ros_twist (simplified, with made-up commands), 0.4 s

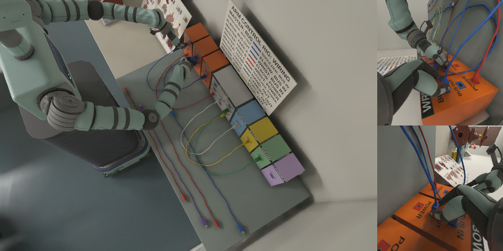R 622 -73 913, 76 1 -65, -5 100 -4, 5, tips 16 26 104, 14 49 105, 6 38 53. L 616 20 962, 66 -8 -74, 9 100 -3, 5, tips 16 -26 104, 14 -49 105, 6 -38 53. Base. Camera 242 -707 2058, 16 28 -95, 88 -48 1

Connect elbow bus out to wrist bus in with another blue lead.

right_twist: {linear: {x: 0.002, y: -0.004, z: -0.002}, angular: {x: 0.00, y: 0.00, z: 0.00}}
right_gripper: {position: 0.000}
right_thumb: {thumb_x: 0.000, thumb_y: 0.000, thumb_z: 0.000}
right_index: {index_x: 0.000, index_y: 0.000, index_z: 0.000}
right_middle: {middle_x: 0.000, middle_y: 0.000, middle_z: 0.000}
left_twist: {linear: {x: 0.003, y: 0.004, z: -0.002}, angular: {x: 0.01, y: 0.01, z: 0.01}}
left_gripper: {position: 0.000}
left_thumb: {thumb_x: 0.000, thumb_y: 0.000, thumb_z: 0.000}
left_index: {index_x: 0.000, index_y: 0.000, index_z: 0.000}
left_middle: {middle_x: 0.000, middle_y: 0.000, middle_z: 0.000}
cmd_vel: {linear: {x: 0.000, y: 0.000}, angular: {z: 0.000}}
